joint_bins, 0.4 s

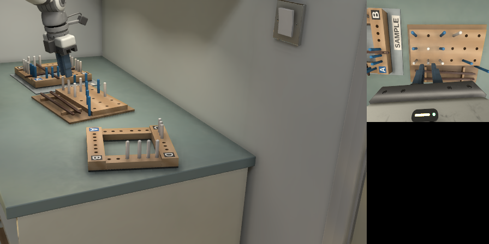R joints -40 46 66 -6 59 32, 616 433 893, 17 3 -98, 18 -98 1, 18. Torso joints 396. Base. Camera 107 -962 1303, 53 77 -36, 83 -55 5

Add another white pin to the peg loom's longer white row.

128 132 135 127 117 129 41 128 128 128 128
